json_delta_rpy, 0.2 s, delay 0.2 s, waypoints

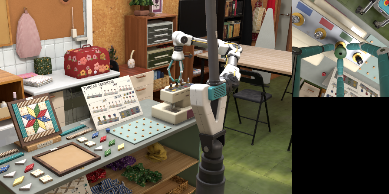R 499 -291 1040, 0 0 -100, -7 100 0, 33, tips 0 -23 199, 20 11 199, -20 11 199. Base. Camera -963 1561 1717, 65 -69 -32, -72 -69 1

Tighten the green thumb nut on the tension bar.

{"arm": {"position": {"x": 0.3, "y": -0.3, "z": -0.5}, "rotation": {"roll": 0.1, "pitch": 0.1, "yaw": 59.8}, "grip": 0.18, "thumb": {"thumb_x": 0.0, "thumb_y": 1.5, "thumb_z": -0.9}, "index": {"index_x": 0.1, "index_y": 0.0, "index_z": -0.1}, "middle": {"middle_x": 0.2, "middle_y": -0.4, "middle_z": -0.1}}, "base": {"forward": 0.0, "left": -0.3, "turn_left": 0.0}}
